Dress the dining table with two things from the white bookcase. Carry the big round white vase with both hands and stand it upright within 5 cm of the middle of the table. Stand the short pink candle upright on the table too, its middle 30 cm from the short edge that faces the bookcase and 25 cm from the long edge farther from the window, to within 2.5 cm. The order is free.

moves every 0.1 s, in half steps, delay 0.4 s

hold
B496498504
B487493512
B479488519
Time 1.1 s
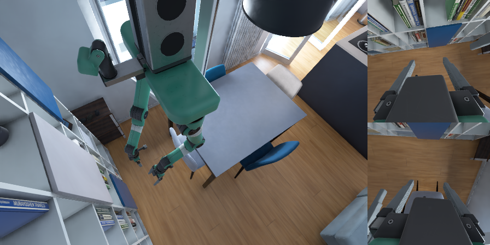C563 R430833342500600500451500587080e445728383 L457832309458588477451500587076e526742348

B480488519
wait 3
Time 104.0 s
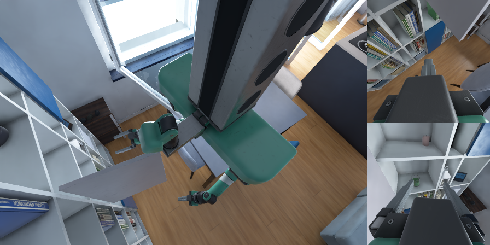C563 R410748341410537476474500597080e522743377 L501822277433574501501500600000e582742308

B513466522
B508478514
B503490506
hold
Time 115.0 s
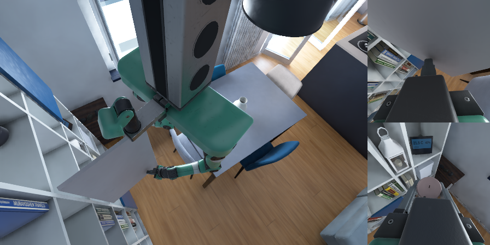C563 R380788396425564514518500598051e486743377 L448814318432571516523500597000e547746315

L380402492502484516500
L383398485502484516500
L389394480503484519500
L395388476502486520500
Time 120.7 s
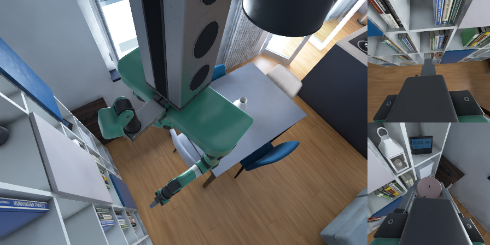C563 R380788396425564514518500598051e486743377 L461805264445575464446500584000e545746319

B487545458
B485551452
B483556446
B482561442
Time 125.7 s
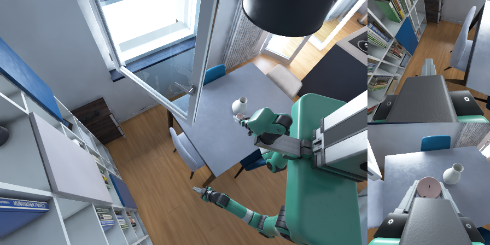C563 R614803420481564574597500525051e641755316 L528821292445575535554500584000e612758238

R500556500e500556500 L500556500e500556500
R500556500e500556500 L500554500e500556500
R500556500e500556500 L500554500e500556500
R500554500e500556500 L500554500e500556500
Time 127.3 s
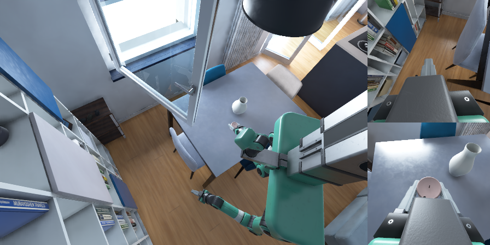C563 R614838420481564574597500525051e641791316 L528855292445575535554500584000e612794238

R497522501
R495544502500498500500
R492580503500496500500
R490612503
R490634503500496500500
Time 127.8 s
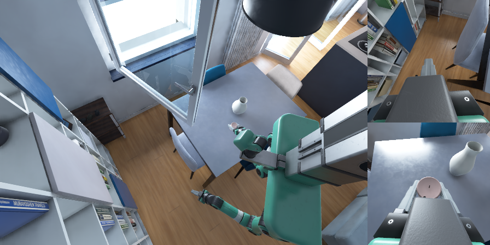C563 R614839420481564574597500525051e641794316 L528856292445575535554500584000e613797238

R488644502
R491638501
R494626500498498499500
R496604498
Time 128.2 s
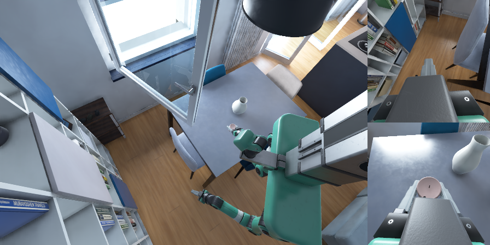C563 R613849421480564574597500526051e641795318 L528857292445575535554500584000e613797238

R499582497
R501560498
R501542498
hold
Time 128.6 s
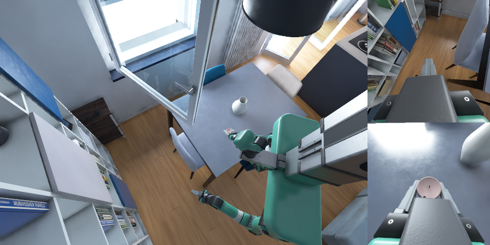C563 R611871422479564574596500527051e638797328 L528857292445575536554500584000e613797238

R500512500
hold
hold
hold
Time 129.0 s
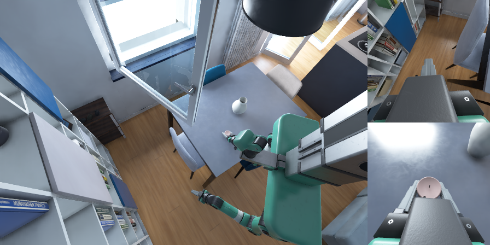C563 R611883422479564574596500528051e636798337 L528857292445575536554500584000e613797238

hold
hold
hold
hold
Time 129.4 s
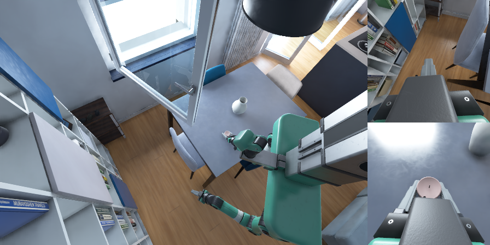C563 R611884422479564574596500528051e635798338 L528857292445575535554500584000e613797238

R497500501
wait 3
R500500500
hold
hold
R500504500
R500508500
R500510500
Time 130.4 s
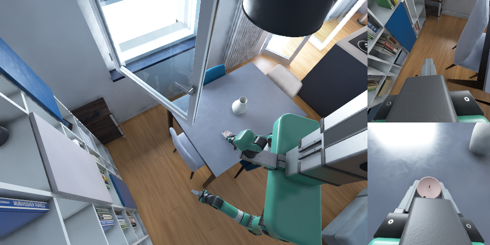C563 R611884422479564573596500528051e635798338 L528857292445575535554500584000e613797238

R500512500
R500500500
hold
hold
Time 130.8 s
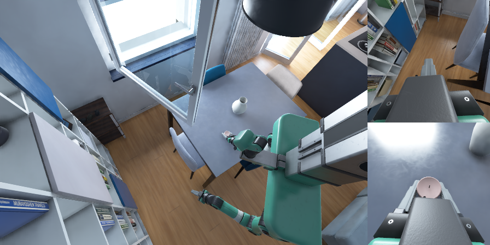C563 R611885422479564574596500528051e635798339 L528857292445575535554500584000e613797238

hold
hold
hold
R501500498500500500525
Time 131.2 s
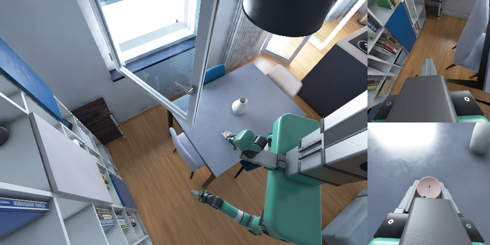C563 R611885422479564574596500528051e635798340 L528857292445575535554500584000e613797238

hold
R499500497
hold
hold
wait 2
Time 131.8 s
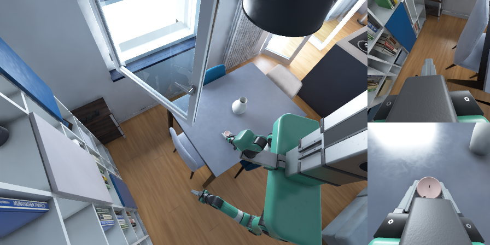C563 R611885422479564574596500528059e635798339 L528857292445575535554500584000e613797238

R503492493
R505482483
R511462463
R516440446
R519414432
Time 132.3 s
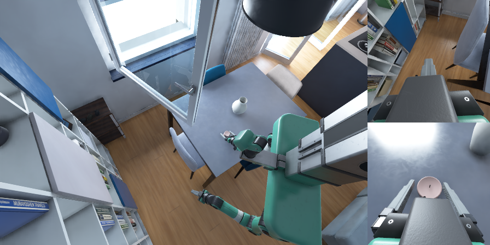C563 R611885422479564574596500528076e635798339 L528857292445575535554500584000e613797238

R521394427
R520388430
R518392440
R512420460
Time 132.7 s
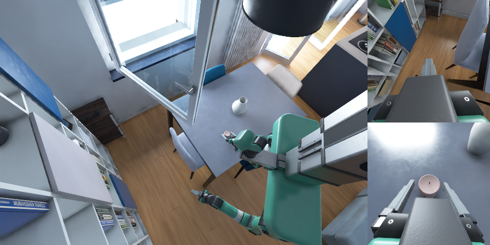C563 R612880417478565573596500528076e638797330 L528857292445575535554500584000e612797238

R506452479
hold
hold
hold
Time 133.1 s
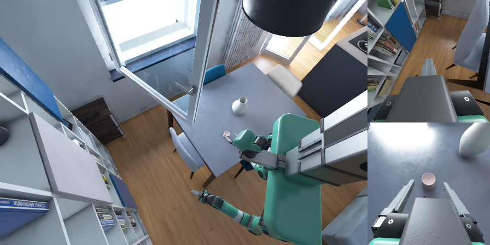C563 R615864406479565573596500528076e644792311 L528857292445575535554500584000e612797238

hold
hold
hold
hold
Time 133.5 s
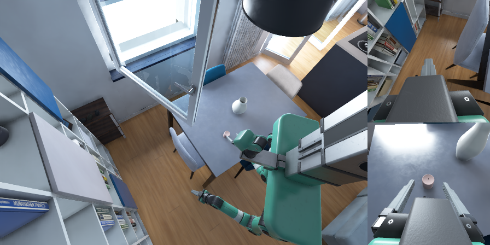C563 R616858403479564573596500528076e645790306 L528857292445575535554500584000e613797238

hold
hold
hold
hold
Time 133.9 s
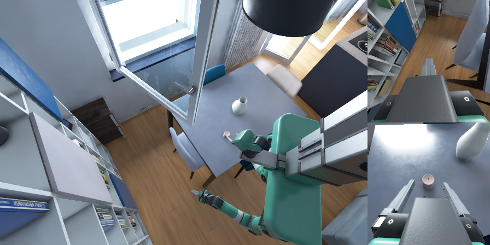C563 R616858403479564574596500528076e645790306 L528857292445575535554500584000e613797238

hold
hold
hold
hold
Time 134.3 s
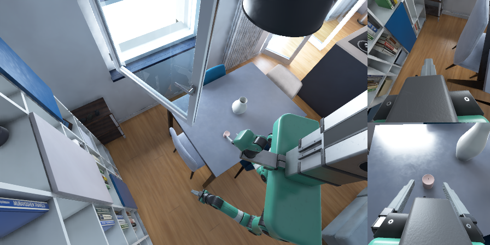C563 R616858403479564574596500528076e645790306 L528857292445575535554500584000e613797238

done
